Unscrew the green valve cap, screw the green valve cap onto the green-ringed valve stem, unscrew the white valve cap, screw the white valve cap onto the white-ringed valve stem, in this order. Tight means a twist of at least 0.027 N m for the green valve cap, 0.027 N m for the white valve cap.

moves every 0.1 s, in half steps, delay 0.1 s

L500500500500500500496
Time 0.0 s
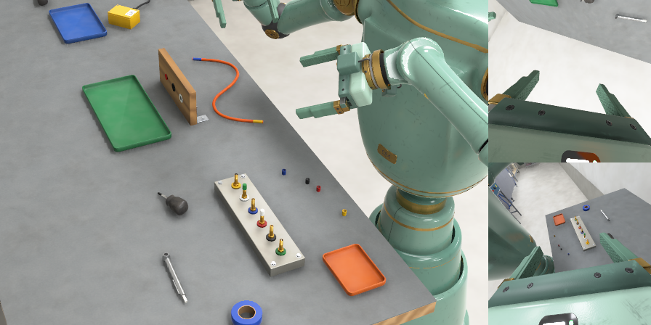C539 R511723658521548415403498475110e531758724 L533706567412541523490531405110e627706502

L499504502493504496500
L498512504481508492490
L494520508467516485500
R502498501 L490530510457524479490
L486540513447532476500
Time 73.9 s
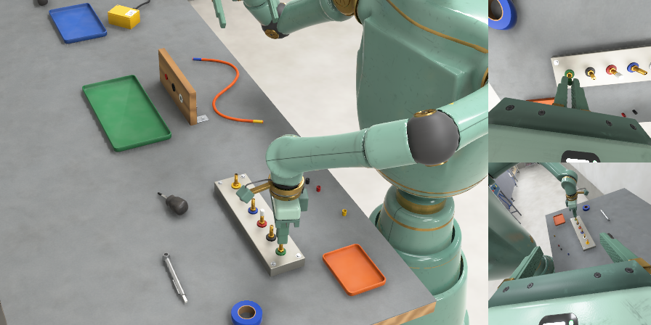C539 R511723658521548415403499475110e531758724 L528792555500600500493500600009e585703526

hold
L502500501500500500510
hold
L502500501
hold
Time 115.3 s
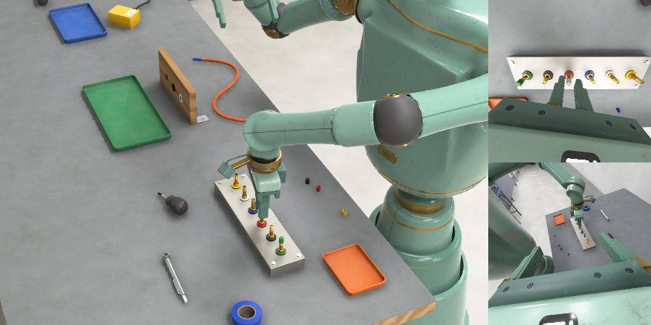C539 R511723658521548415403498475110e531758724 L518793576500600500481500598019e574706542

hold
hold
hold
L502500501500492500497
L502500501500454500506
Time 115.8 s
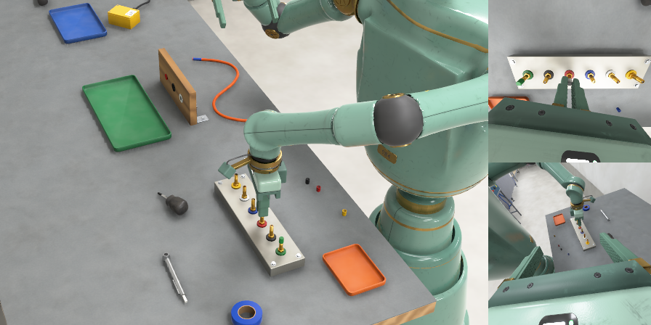C539 R511723658521548415403498475110e531758724 L519792576500600500481500598009e574706542

L502500501500414500500
L502500501501394498500
L502500501501390498500
L502500501500390500500
L502500501500390500500
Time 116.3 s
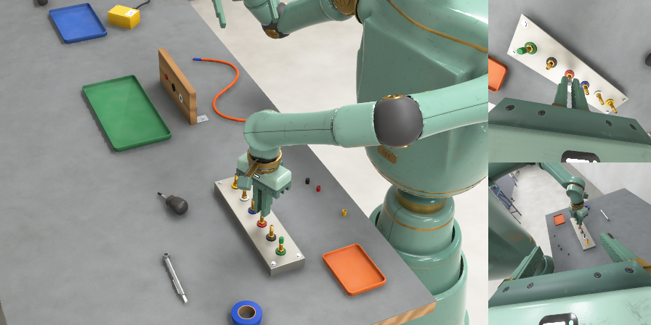C539 R511723658521548415403499475110e531758724 L519792576501600500419501559009e574706542

L502500501502388501500
L502500501502390501500
L502500501501390498500
L502500501501390498500
L502500501500390500500
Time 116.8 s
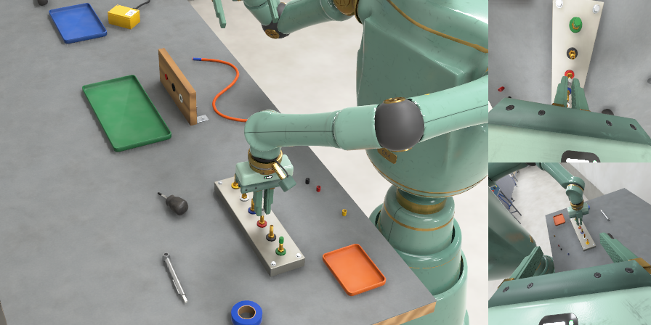C539 R511723658521548415403498475110e531758724 L519792576500600500408500460009e574707541

L502498501500390500500
L502498501501390498500
L502498501501390498500
L502498501500390500500
L502498501500388500500
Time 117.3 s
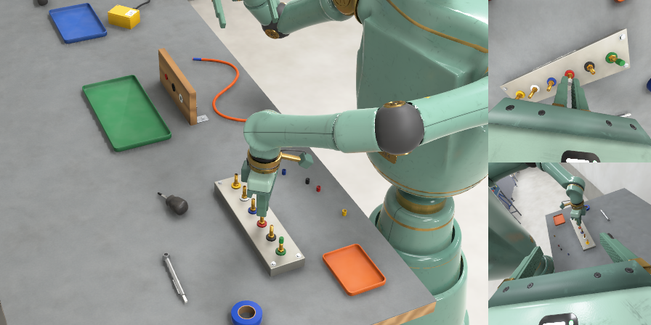C539 R511723658521548415403499475110e531758724 L519792576501600500487500401009e575709540

L502498501500388500500
L502498501500390500500
L502498501502390501500
L502498501503390499500
L502498501501390498500
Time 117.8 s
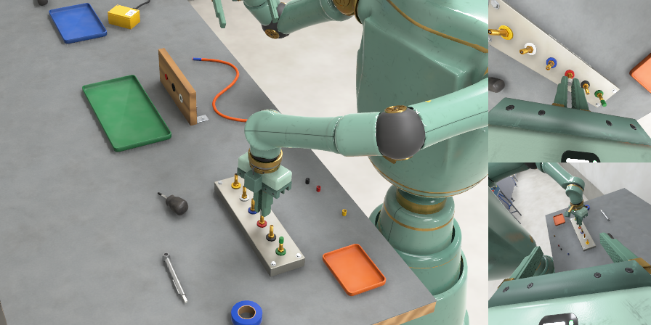C539 R511723658521548415403499475110e531758724 L519792576500600500579500439009e575711539

L502498501501390498500
L502498501500390500500
L503498499500390500500
L503498499501390498500
L503500499501396498500
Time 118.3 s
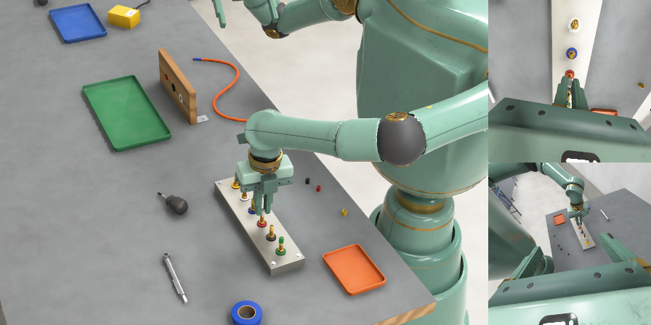C539 R511723658521548415403499475110e531758724 L519792576500600500593501537009e576714538

L503500499501422498500
L503500499500452500500
L504500500500478500500
hold
hold
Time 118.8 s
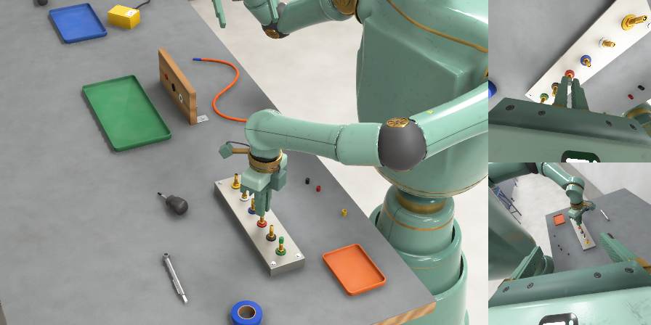C539 R511723658521548415403499475110e531758724 L519792576500600500554501584009e576716537

L504500500501502498510
hold
hold
L500498500
L499498502500508500500
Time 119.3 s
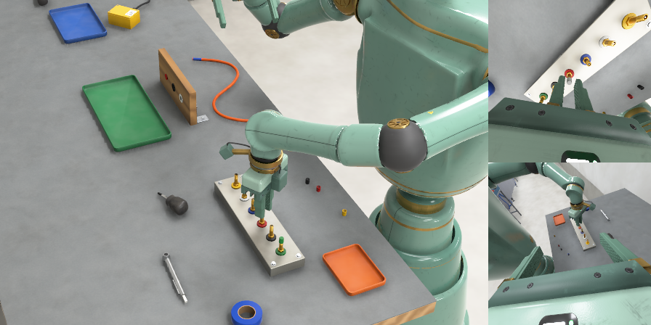C539 R511723657521548415403498475110e531758724 L519792576500600500554500584019e576716537

L500498500500546500500
L500498500499588502500
L500498500499606502500
L500500500500610500500
L500500500500612500500
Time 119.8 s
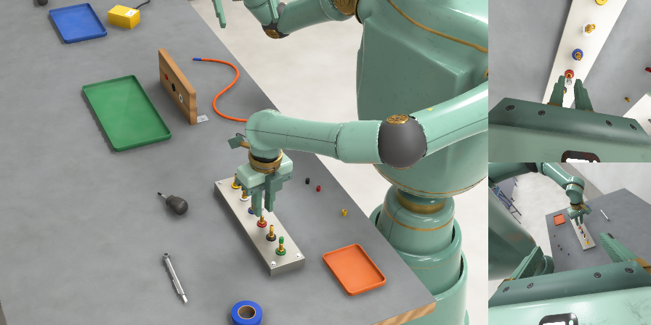C539 R511723658521548415403498475110e531758724 L519792576500600500590500544019e576714538

L500500500499612502500
L502498501499610502500
L502498501500610500500
L500498500500610500500
L500500500499612502500
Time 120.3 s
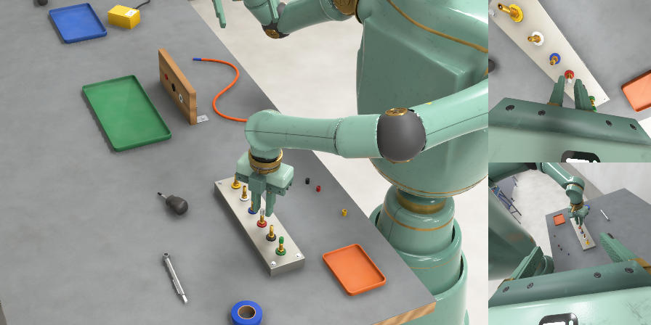C539 R511723658521548415403498475110e531758724 L519792576500600500583500444019e575711539

L500500500499610502500
L502498501500610500500
L500498500500610500500
L501500498499612502500
L500500500499612502500
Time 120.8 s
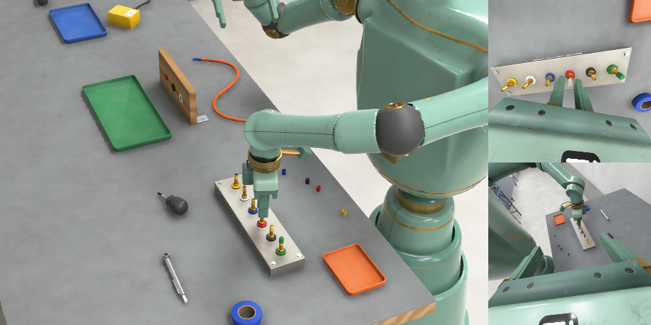C539 R511723658521548415403498475110e531758724 L519792576500600500494500400019e575709540

L502498501500610500500
L500498500500610500500
L500500500500610500500
L502500501500610500500
L502498501500612500500
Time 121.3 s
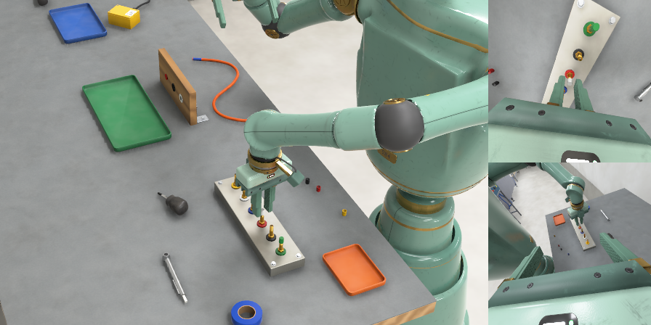C539 R511723658521548415403498475110e531758724 L519792576500600500411500455019e574707541

L500498500500612500500
L500498500499610502500
L500500500499610502500
L501500498500610500500
L503500499500610500500
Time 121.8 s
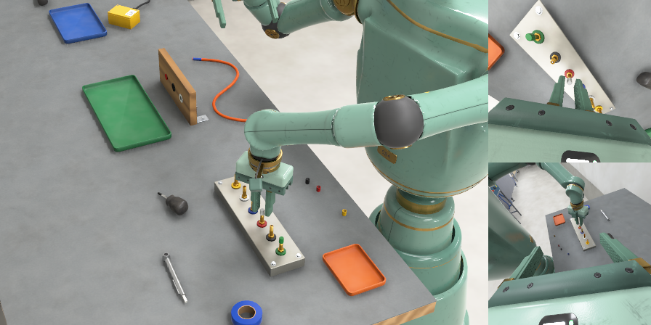C539 R511723658521548415403498475110e531758724 L519792576500600500416500554019e574706541

L502498501500606500500
L502498501500578500500
L500498500500546500500
L500500500500520500500
hold
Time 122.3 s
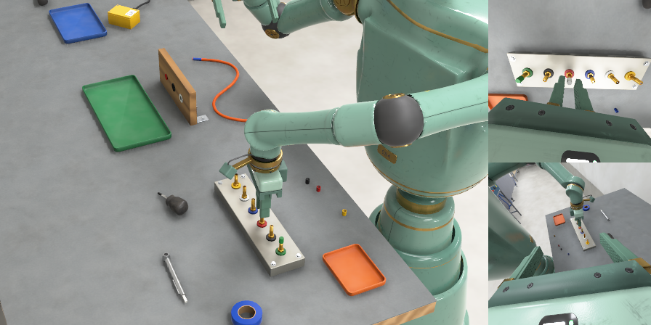C539 R511723658521548415403498475110e531758724 L519792576500600500480500598019e574706541

hold
hold
L500498500500500500489
hold
hold
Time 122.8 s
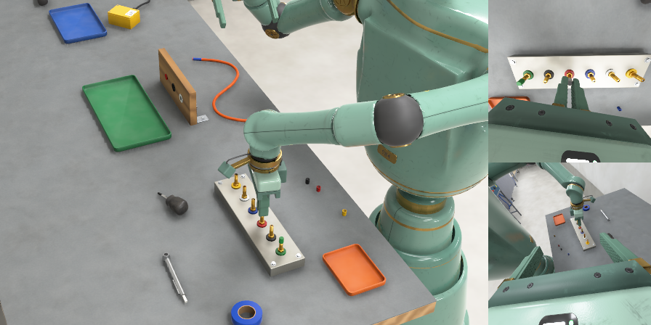C539 R511723658521548415403498475110e531758724 L519792576501600500483500599009e574706542

hold
L502500501499476502497
L502500501500432500506
L500500500501400498500
L500500500501390498500
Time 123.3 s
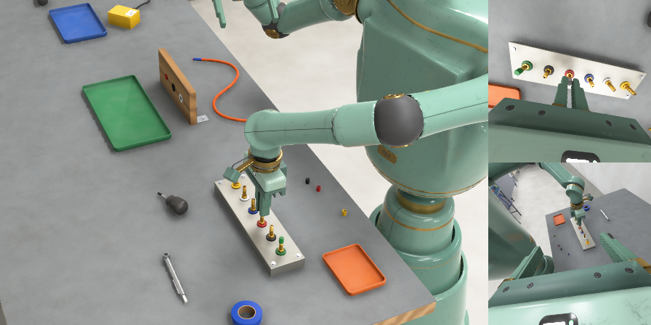C539 R511723658521548415403498475110e531758724 L519792576500600500452500587009e574706541

L500498500500390500500
L500500500500390500500
L500498500500390500500
L500498500500390500500
L500498500500390500500
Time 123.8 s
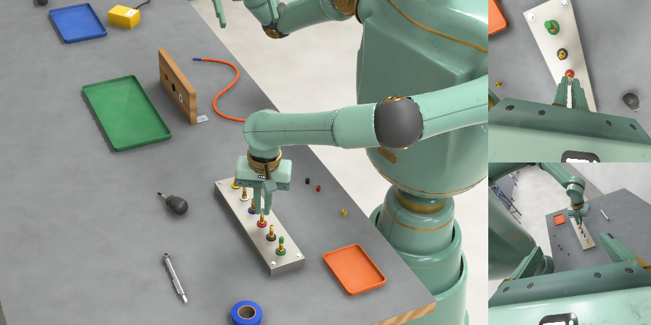C539 R511723658521548415403498475110e531758724 L519792576501600500400501503009e574707541

L500498500500390500500
L500498500500390500500
L500498500500390500500
L500498500500390500500
L502498501500390500500
